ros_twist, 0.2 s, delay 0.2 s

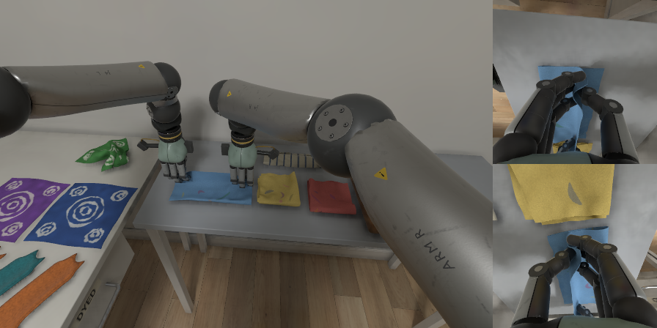R 648 63 40, 0 -1 -100, -100 1 0, 0, tips 0 -7 145, 23 -2 144, 0 8 149, -23 -5 144. L 648 254 43, 1 1 -100, 100 -1 1, 0, tips 0 9 145, 23 7 143, 0 -7 149, -23 4 144. Base. Camera 141 10 550, 75 7 -66, 9 -100 0

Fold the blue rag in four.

right_twist: {linear: {x: 0.003, y: -0.002, z: -0.011}, angular: {x: 0.00, y: 0.00, z: 0.00}}
right_gripper: {position: 0.000}
right_thumb: {thumb_x: 0.000, thumb_y: 0.000, thumb_z: 0.000}
right_index: {index_x: 0.000, index_y: 0.000, index_z: 0.000}
right_middle: {middle_x: 0.000, middle_y: 0.000, middle_z: 0.000}
right_ring: {ring_x: 0.000, ring_y: 0.000, ring_z: 0.000}
left_twist: {linear: {x: 0.002, y: 0.001, z: -0.007}, angular: {x: 0.00, y: 0.00, z: 0.00}}
left_gripper: {position: 0.000}
left_thumb: {thumb_x: 0.000, thumb_y: 0.000, thumb_z: 0.000}
left_index: {index_x: 0.000, index_y: 0.000, index_z: 0.000}
left_middle: {middle_x: 0.000, middle_y: 0.000, middle_z: 0.000}
left_ring: {ring_x: 0.000, ring_y: 0.000, ring_z: 0.000}
cmd_vel: {linear: {x: 0.000, y: 0.000}, angular: {z: 0.00}}
